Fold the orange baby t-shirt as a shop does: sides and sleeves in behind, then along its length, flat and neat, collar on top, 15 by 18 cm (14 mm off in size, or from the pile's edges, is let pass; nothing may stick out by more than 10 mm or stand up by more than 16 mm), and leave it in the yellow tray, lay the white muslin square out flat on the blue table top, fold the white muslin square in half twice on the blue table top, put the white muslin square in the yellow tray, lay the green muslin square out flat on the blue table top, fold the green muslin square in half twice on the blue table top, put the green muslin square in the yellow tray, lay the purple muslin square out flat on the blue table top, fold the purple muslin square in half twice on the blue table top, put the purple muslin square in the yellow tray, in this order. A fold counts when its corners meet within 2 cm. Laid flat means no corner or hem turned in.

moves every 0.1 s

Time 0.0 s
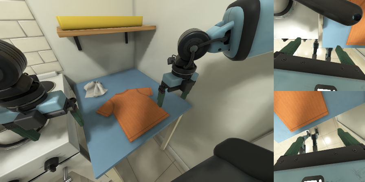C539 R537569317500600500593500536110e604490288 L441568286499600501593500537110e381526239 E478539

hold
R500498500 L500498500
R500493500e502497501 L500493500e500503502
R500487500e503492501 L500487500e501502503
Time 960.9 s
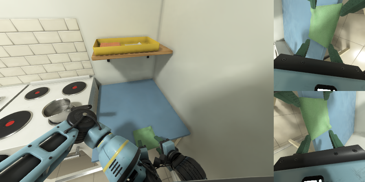C540 R528639302468565569484425564058e587624202 L505640297492566575516575436058e448580295 E497540

R501516495503500501500 L501515495504500501500
R500514499504500501493 L500514499504500501493
R500514501504500501500 L500514501503500501500
R500514502504500501492 L500514501503500501492e506504496
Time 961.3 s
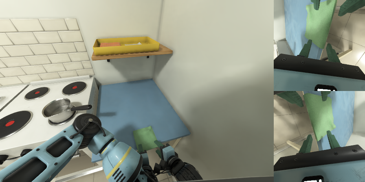C540 R528646301467561572485421560047e589621197 L505646296491561579515579440047e451584292 E497540

R500513502503500500500 L500512502503500501500
R499512501502500500495 L499511503503500501495
R499510502502500501500 L499511502
R499508503502500501500 L499508503501500500500
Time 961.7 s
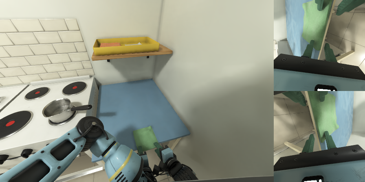C540 R528651302466558574486419557034e588621196 L505651298490558581514581444034e453586291 E497540

L499504502501500500500
hold
L500501499
hold
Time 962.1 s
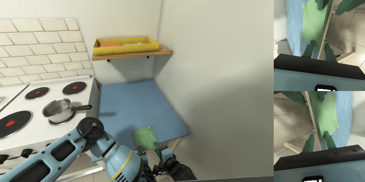C540 R528652302466557575486418556034e588621196 L505652298490557582514582445034e453587291 E497540

hold
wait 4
R500501501500500500495 L500500501500500500495
R500500502500500500487 L500499502500500500487
R499498503 L500498503
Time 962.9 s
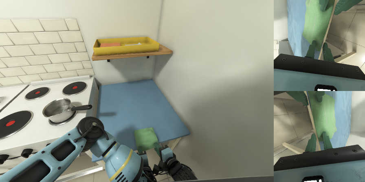C540 R528652303466556576486418555021e588621196 L505651299490556582514583445023e453586291 E497540

R499500503499500500492 L499500501498500500490
R499497504 L499499503
R499497504499500500493 L499499503499500500492
R499496505 L499498503
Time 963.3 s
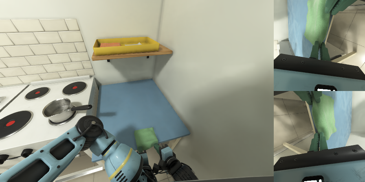C540 R528650303466557575486418556005e588622197 L505649299490556582514583445008e453585292 E497540

R500495504500500500497 L499499502499500500497
R500495504 L499498502
R500496503 L499498501
R500496501 L499498501
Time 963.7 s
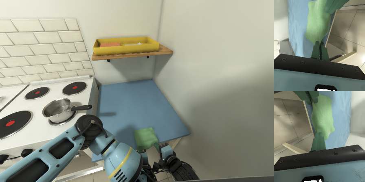C540 R528648304466557575486418556000e588622198 L505648300490557582514582445004e452584292 E497540

R500497501 L499498501
L499499501499500500490
R499499500
L500500500
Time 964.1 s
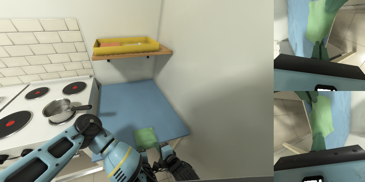C540 R528648304466557575486418556000e588622198 L504648300490557581514582444004e451584292 E497540

hold
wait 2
R501499499501500500500
R501497497502500500506
R501495496503500500500
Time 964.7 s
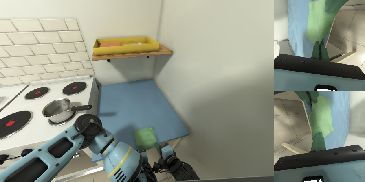C540 R528647304466556576486417554000e588622197 L504648300490557581514582444003e451584292 E497540

R501495495503500501510
R501497494503500501500
R502500494504500501513
R502502494505500501500
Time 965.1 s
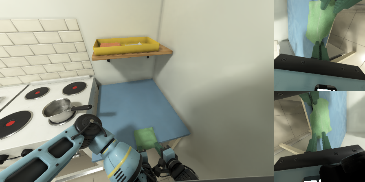C540 R528646302466552578487415551017e589620193 L504648300490557581514582444003e451584292 E497540

R502504494505500501516
R501506494504500501500
R501506495504500501513
R501506496503500501500
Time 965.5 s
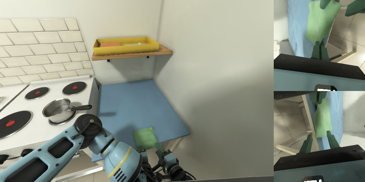C540 R529648299465545582488411544050e588618188 L504648300490557581514582444003e451584292 E497540

R501506496502500501500
hold
hold
hold
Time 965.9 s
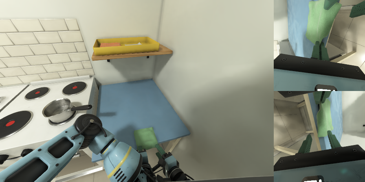C540 R529649298464544583489410543050e588617186 L504648300490557581514582444003e451584292 E497540

R499501501504501501503
R499502501508502501500
Re493500495
R500501500e510500505
